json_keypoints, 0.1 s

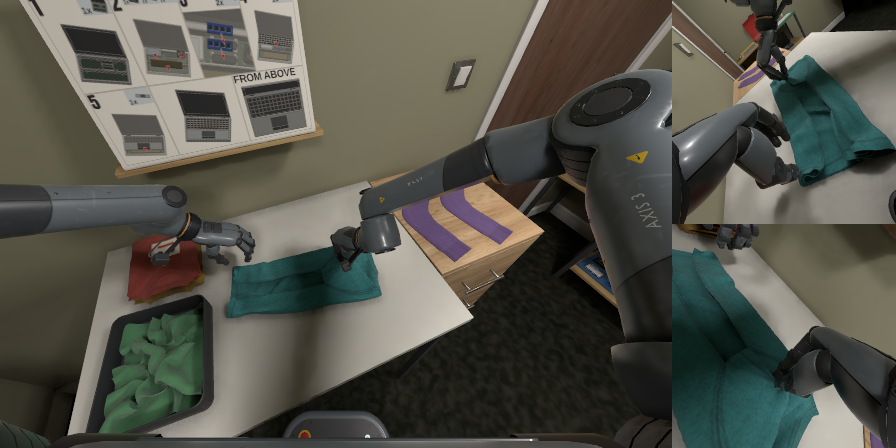R 523 -21 41, -2 -2 -100, 81 58 -3, 0, tips 16 39 124, 24 48 124, 6 49 126, -13 48 121. L 501 267 77, 1 -3 -100, -32 95 -3, 38, tips 17 -20 123, 26 -73 125, 6 -74 125, -15 -74 121. Base. Head 0 49. Camera 128 0 639, 66 0 -75, 0 -100 0
{"right": {"points": [525.5, -19.0, 161.4, 515.3, -27.2, 41.7, 531.6, -15.5, 41.2], "thumb": [15.8, 38.8, 124.1], "index": [23.6, 48.3, 124.2], "middle": [5.6, 49.4, 125.7], "ring": [-12.6, 47.6, 120.6]}, "left": {"points": [499.3, 270.0, 197.2, 491.7, 294.0, 76.3, 510.2, 239.3, 78.1], "thumb": [16.9, -19.5, 123.4], "index": [25.9, -73.2, 125.2], "middle": [5.6, -74.2, 124.9], "ring": [-15.0, -74.1, 120.9]}, "base": [0.0, 0.0, 0.000], "head": [0.000, 0.849]}

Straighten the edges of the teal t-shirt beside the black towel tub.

{"right": {"points": [526.7, -18.3, 166.6, 516.4, -26.5, 46.9, 532.6, -14.8, 46.4], "thumb": [21.7, 76.2, 104.7], "index": [21.8, 27.9, 113.7], "middle": [5.6, 37.2, 119.3], "ring": [-13.0, 47.4, 120.5]}, "left": {"points": [499.3, 270.1, 197.1, 491.7, 294.0, 76.3, 510.2, 239.3, 78.1], "thumb": [17.0, -19.4, 123.4], "index": [25.7, -73.5, 125.2], "middle": [5.6, -73.6, 124.9], "ring": [-15.3, -73.4, 121.3]}}
